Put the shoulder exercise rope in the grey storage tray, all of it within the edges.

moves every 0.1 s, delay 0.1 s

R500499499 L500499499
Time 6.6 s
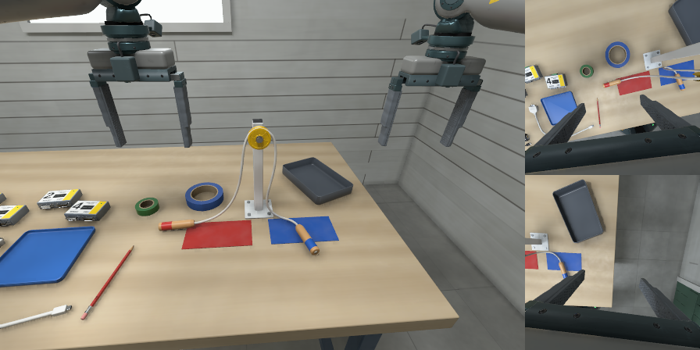C532 R585560375500600500600500497128e622507299 L445556366500600500600500497128e387501305

R488501494504501499500
R469505486511502498500
R451508478518503498500
R441510473521504497500e509487482 L499499498
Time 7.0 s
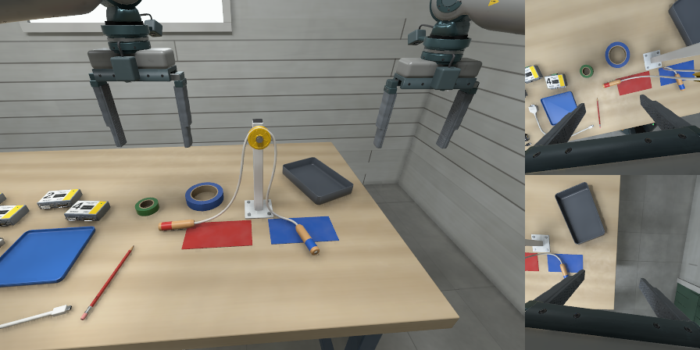C532 R581561373502600505600499496128e623507298 L445556366500600500600500497128e387501305

R437510471523504498500e501483485
R435510472523504498500
R434510472523503498500
R434511471523503498500
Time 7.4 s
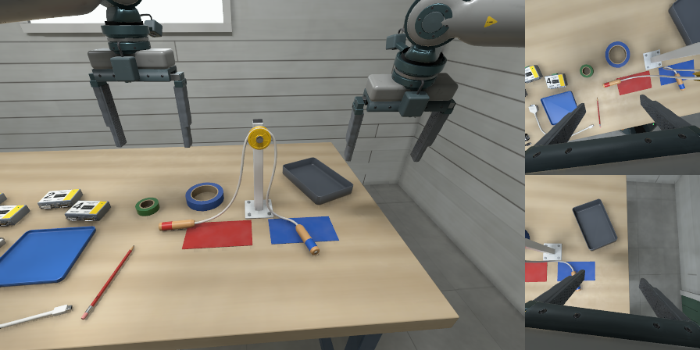C532 R562564366506595529599496491128e625502293 L445556366500600500600500497128e387501305

R435510471523503498500e463472507
R435509470523503498500e452469511
R435509472523504498500e438468516
R434509476523504498500e424471520
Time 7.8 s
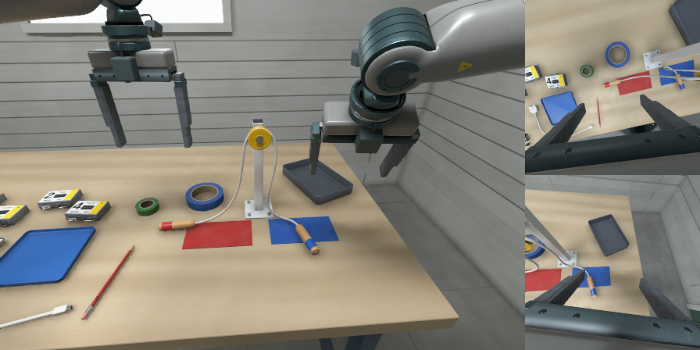C532 R542568357511585552599496486128e615494294 L445556366500600500600500497128e387502305

R432509484523504498500e410476524
R430509492524504498500e398482526
R430509502524504497500e391491526
R430508511524503497500e388502524
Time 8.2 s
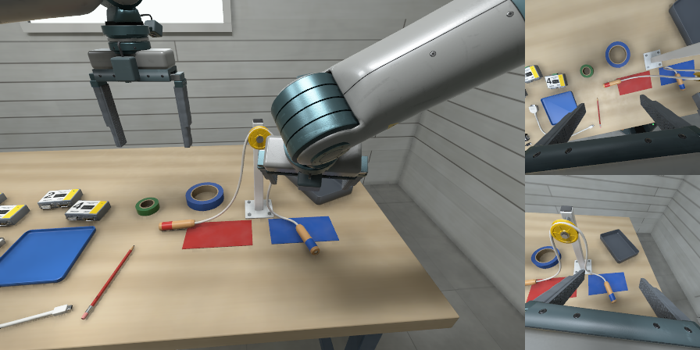C532 R522570353517569570598497480128e589484300 L445556366500600500600500497128e387502305

R431508518524503497500e390511520
R432507523524503498500e394519515
R445505519519503498500
R465502512513501499500
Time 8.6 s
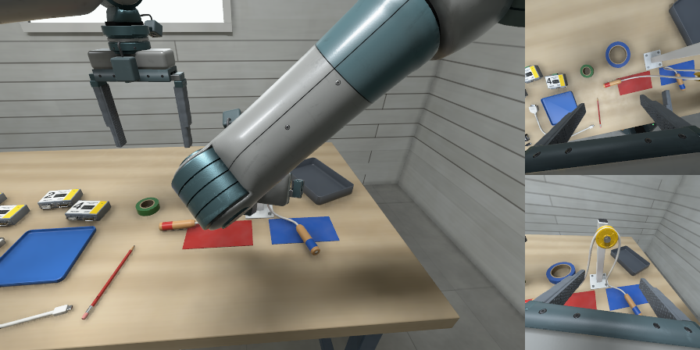C532 R501573359522549584597499475128e555486307 L445556366500600500600500497128e388501305

R484500505
R496499501
hold
R500499499500500500500
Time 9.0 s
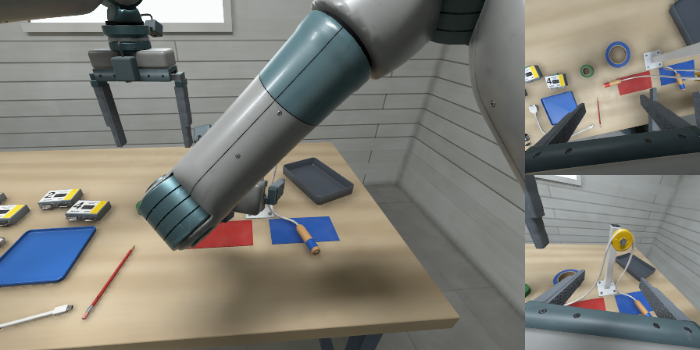C532 R494574361523542588597500474128e542489308 L446556366500600500600500497128e388501305

hold
hold
R502500502
R507507516
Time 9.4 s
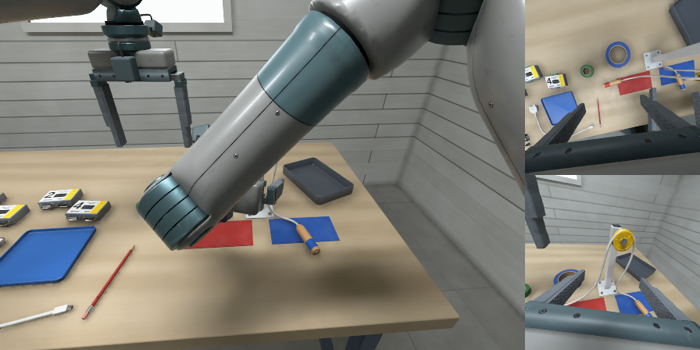C532 R494574361523542588597500474128e542489308 L446556366500600500600500497128e388501305

R511515531
R513520540
R513520540
R511517534
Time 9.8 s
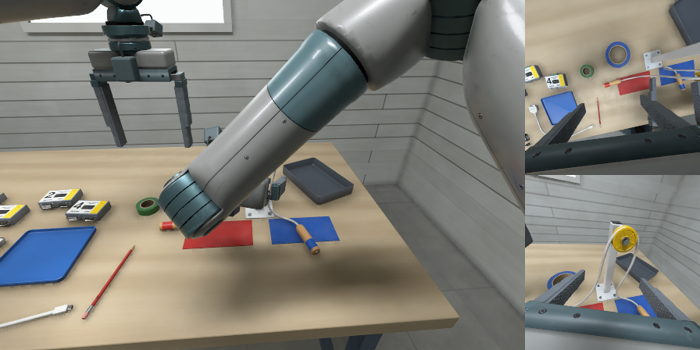C532 R497578370524542587597500474128e544492311 L446556366500600500600500497128e388501305

R509513526
R506507517
hold
hold
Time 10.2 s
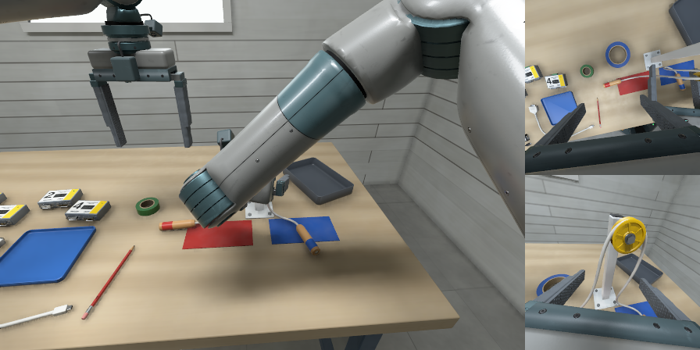C532 R499582378523542588597500474128e547497315 L446556366500600500600500497128e388501305

R501500500500500500460
R501499499500500500460
R501499499500500500460
R501499499500500500460
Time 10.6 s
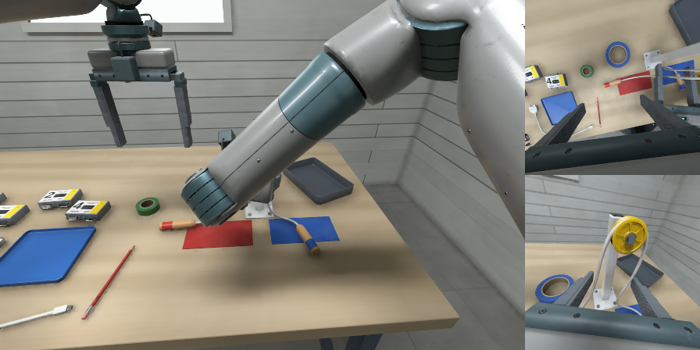C532 R499583379523542588597500474074e547498316 L445556366500600500600500497128e388501305

R501499499500500500490
R501499499500500500490
R501499498500500500490
R501499498500500501490
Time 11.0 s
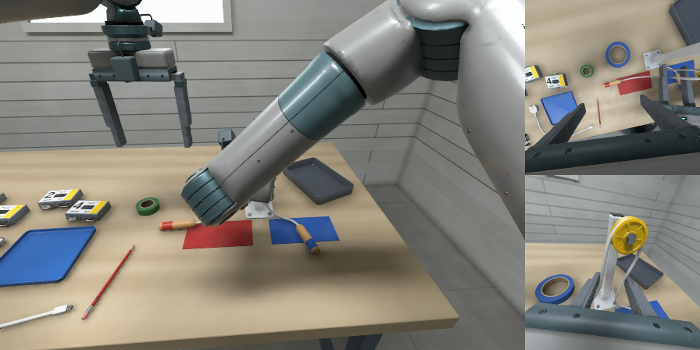C532 R499583379523542588597500474043e547498316 L446556366500600500600500497128e388501305

R501499498500500501490
R501499499500500500490
R501499499500500500490
R501499499500500500490
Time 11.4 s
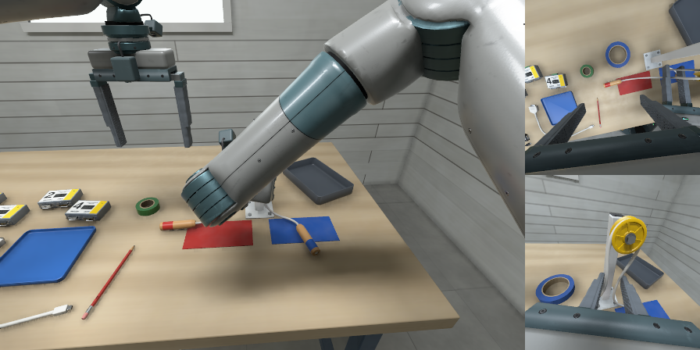C532 R499583379523542587597500474037e547498316 L446556366500600500600500497128e388501305

R501499499500500500490
R501499499500500500490
R501499499500500500490
R501499499500500500493
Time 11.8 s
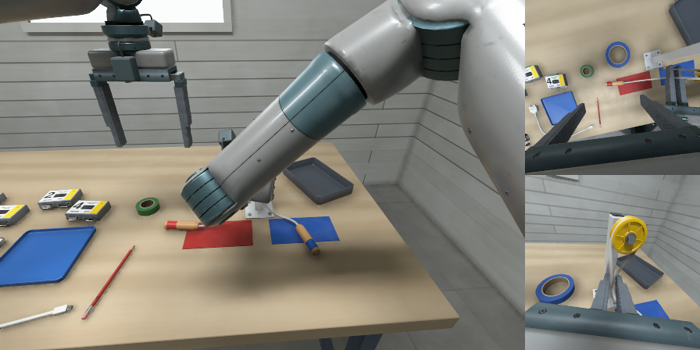C532 R499583379523543587597500474014e547498316 L446556366500600500600500497128e388501305

R501499499500500500492
R501499499500500500495
hold
hold
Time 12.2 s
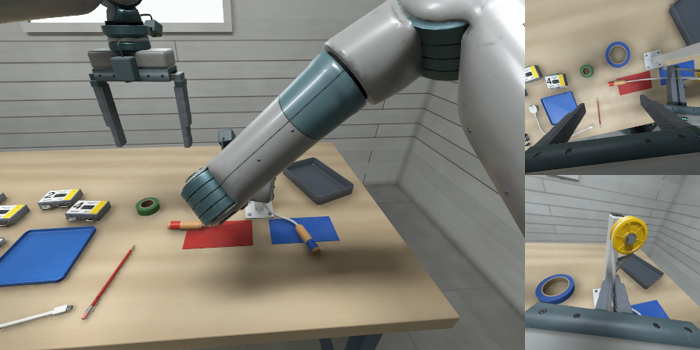C532 R499583379523543587597500474005e547498316 L446556366500600500600500497128e388501305

R501496498
R501484496
R502470492
R502461482
R503460472
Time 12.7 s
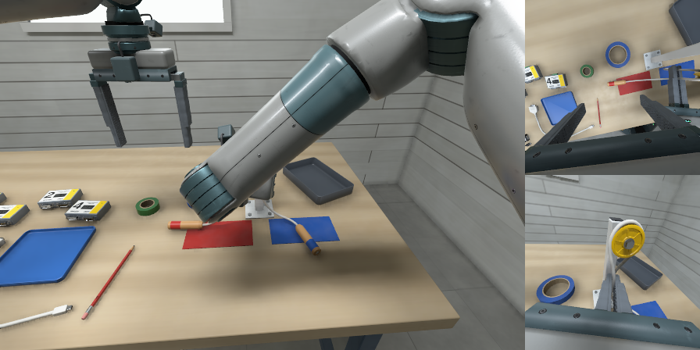C532 R499579378523543587597500474005e548496314 L446556366500600500600500497128e388501305

R504464462e505471476
R504469458
R503478467501501500500
R503487480
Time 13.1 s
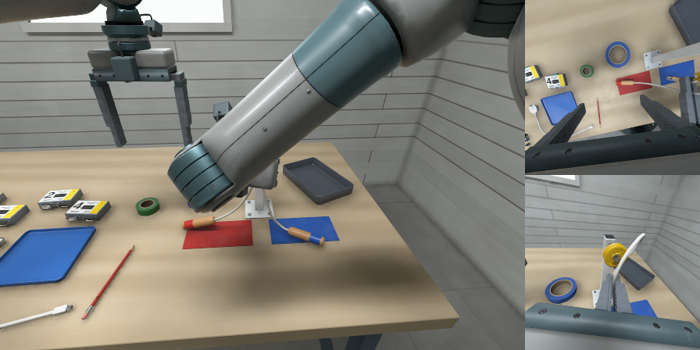C532 R500568369523543587597500475005e551486307 L445556366500600500600500497128e387501305

hold
R502498497
hold
hold
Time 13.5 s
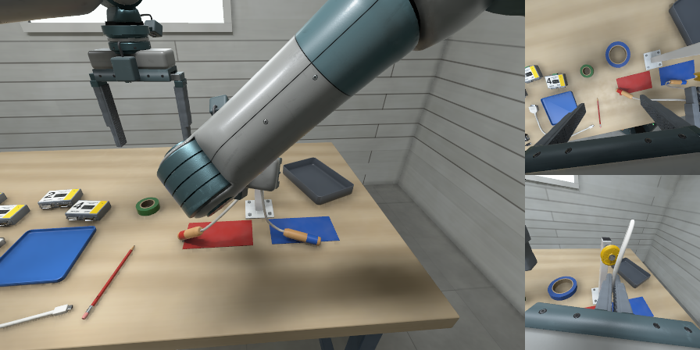C532 R500565364524542588597500474005e551484304 L445556366500600500600500497128e388501305

hold
hold
R501498498
R502498498
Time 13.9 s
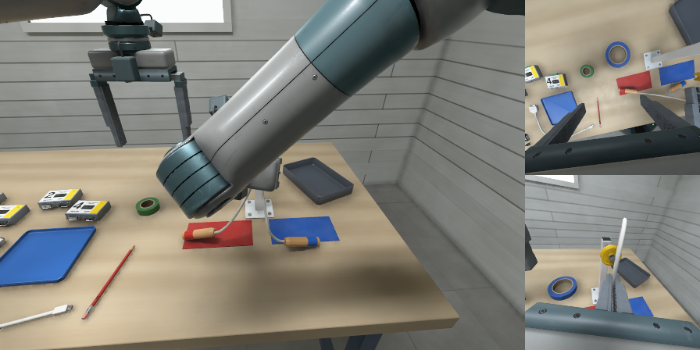C532 R500565364524542588597500474005e551484304 L446556366500600500600500497128e388501305

hold
hold
hold
hold
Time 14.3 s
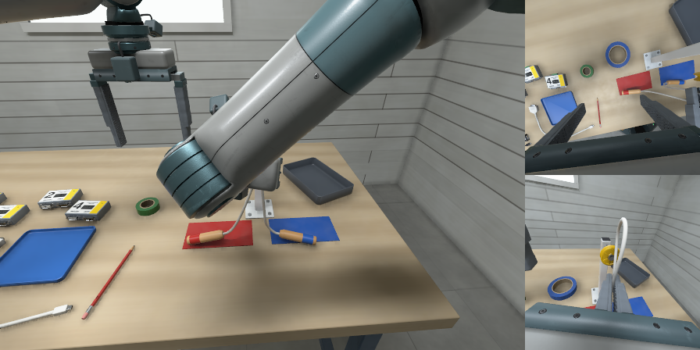C532 R500565364524542588597500474005e551483304 L446556366500600500600500497128e388501305

hold
hold
hold
hold
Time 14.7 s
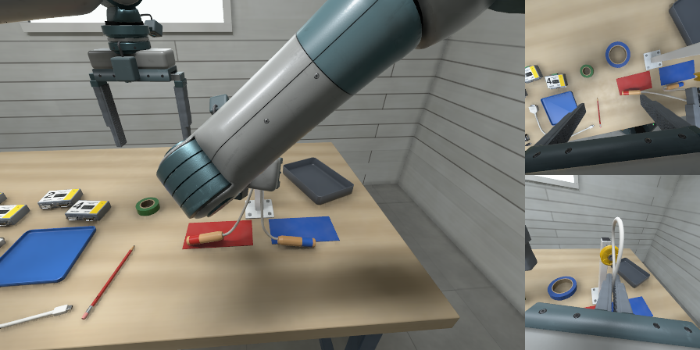C532 R500565364524542588597500474005e551483304 L445556366500600500600500497128e388501305

hold
hold
R501495498499500501500
R501491497497500502500
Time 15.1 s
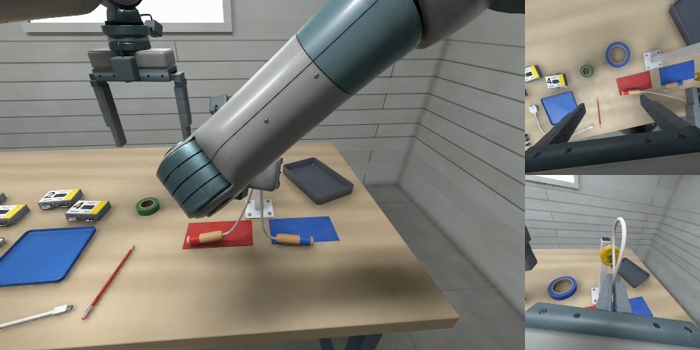C532 R500565364524542588597500474005e551483304 L445556366500600500600500497128e388501305

R501485495495500504500
R501480494494500506500
R502475494492501508500
R503471494491501509500
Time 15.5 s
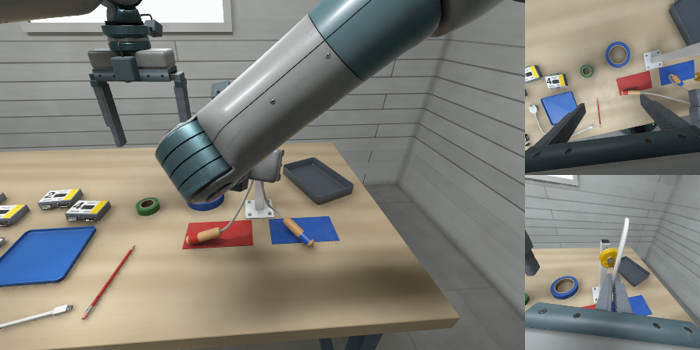C532 R500562363523545586596501474005e555482303 L446556366500600500600500497128e388501305

R504467495489502511500
R504465495488502513500
R505462495486502515500
R506460496484502516500
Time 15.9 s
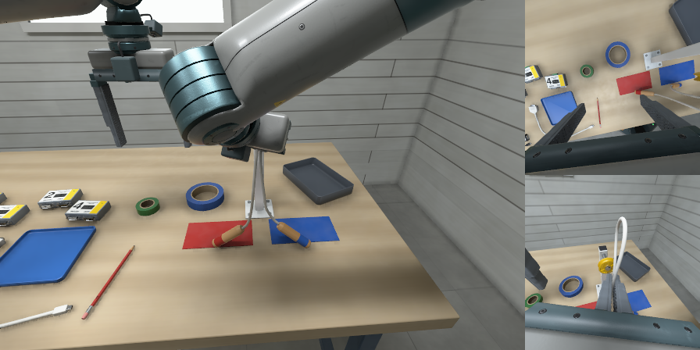C532 R501552362519557580595509471005e566479300 L445556366500600500600500497128e387501305

R509459498484503517500e542501494
R512462500484503517500e540504496
R517467504484504516500
R522472508484504515500
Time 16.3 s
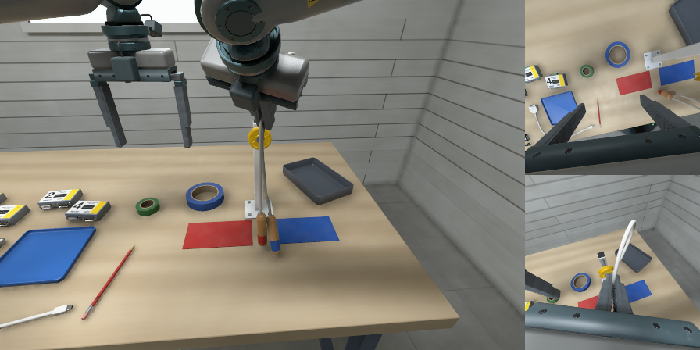C532 R503541361510572568592520466005e579479297 L445556366500600500600500497128e387502305

R528478513485505514500
R533482517486505513500
R538486522487506512500
R542488526488506510500
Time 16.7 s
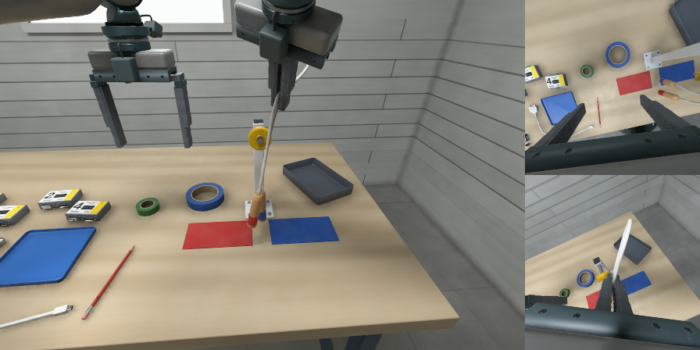C532 R510534364500584555586528458005e590483298 L445556366500600500600500497128e387502305

R546493532489507508500
R549496538490508507500
R551499543492509505500e510519512
R552500547493509504500e504518513
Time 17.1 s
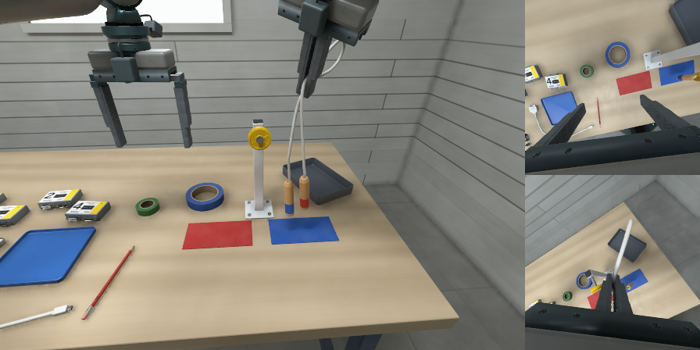C532 R523531374495590544580530448005e598489301 L445556366500600500600500497128e387502305

R551501551495509503500e498517515
R549500554497509502500
R545501553498509501500
R541501551499509500500
